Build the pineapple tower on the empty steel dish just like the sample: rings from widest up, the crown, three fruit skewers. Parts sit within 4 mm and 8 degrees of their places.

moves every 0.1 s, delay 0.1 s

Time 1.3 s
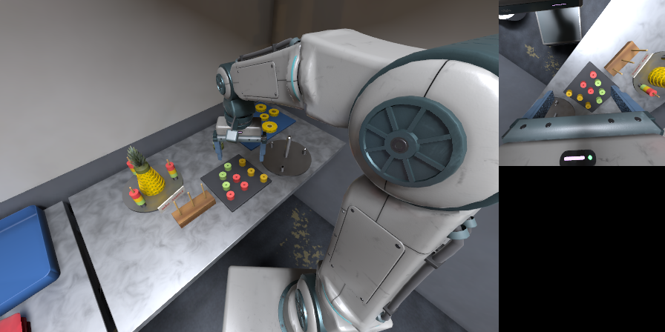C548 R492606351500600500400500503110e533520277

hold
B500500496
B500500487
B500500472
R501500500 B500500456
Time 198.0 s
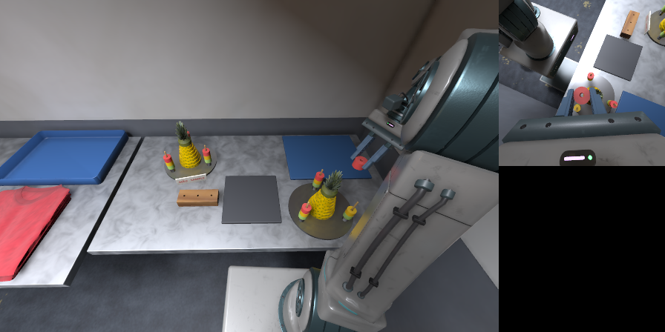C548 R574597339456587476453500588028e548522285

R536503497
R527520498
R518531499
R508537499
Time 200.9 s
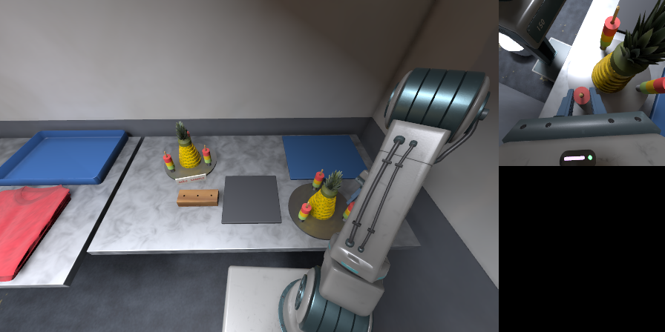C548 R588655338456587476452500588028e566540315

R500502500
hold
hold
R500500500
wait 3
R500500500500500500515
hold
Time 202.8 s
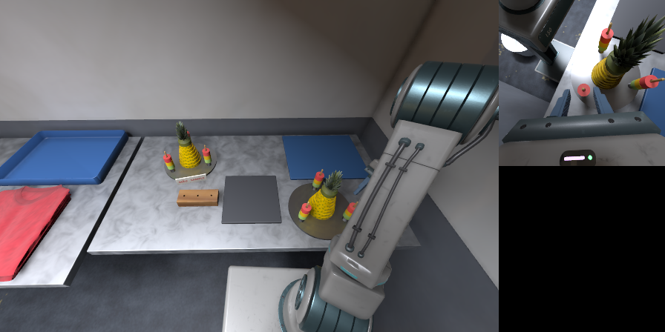C548 R591639337456587476452500588043e561533305

R476475465
R476482467
R481487473
R488492482
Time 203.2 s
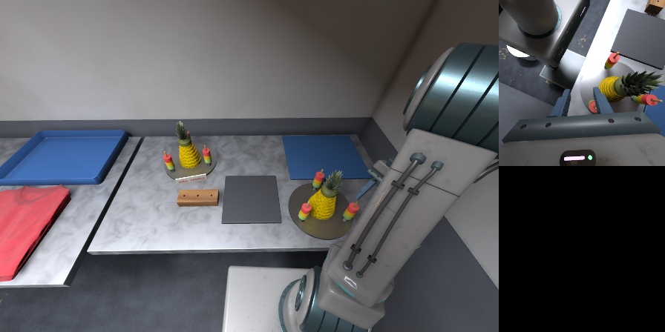C548 R583630326456587477453500588043e555526293

R494495490
R497497496
R498498498
hold
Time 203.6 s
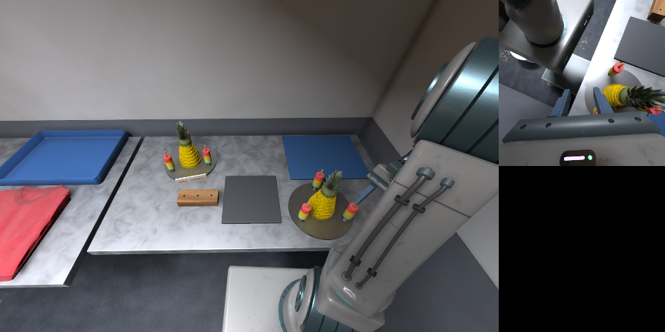C548 R580627320456587476453500588043e552524287

hold
hold
hold
hold
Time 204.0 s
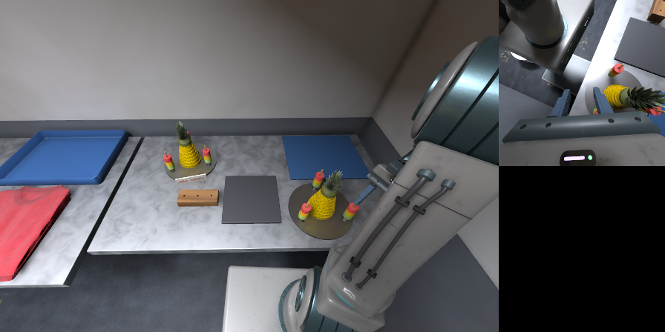C548 R579627320456587476452500588043e552523287

hold
hold
hold
hold
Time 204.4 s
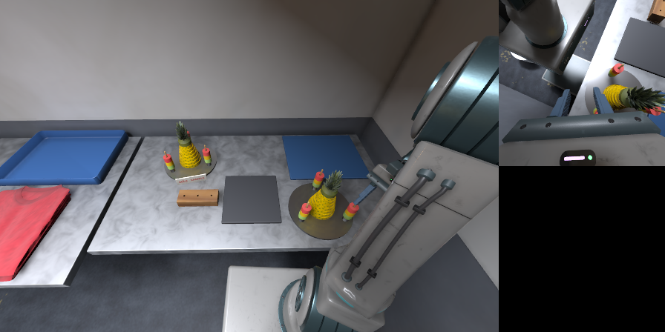C548 R579627320456587476452500588043e552523287

hold
hold
hold
hold
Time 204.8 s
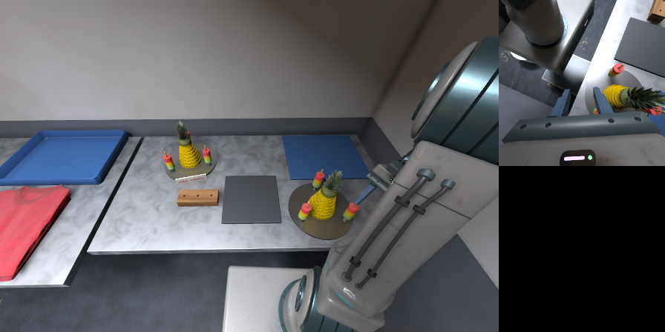C548 R579627320456587476452500588043e552523287

done
